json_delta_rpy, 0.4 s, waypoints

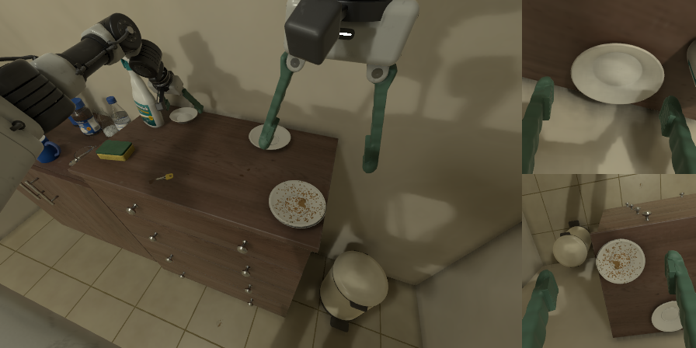R 432 32 1256, 0 0 -100, 0 100 0, 124. L 821 565 1005, 49 9 -87, -18 98 0, 123. Camera 193 26 1446, 65 23 -73, 33 -94 0

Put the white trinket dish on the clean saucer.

{"right": {"position": {"x": 0.3, "y": 0.2, "z": -0.1}}, "left": {"position": {"x": 0.5, "y": 3.4, "z": -25.9}, "rotation": {"roll": 0.0, "pitch": -0.1, "yaw": 0.0}}}
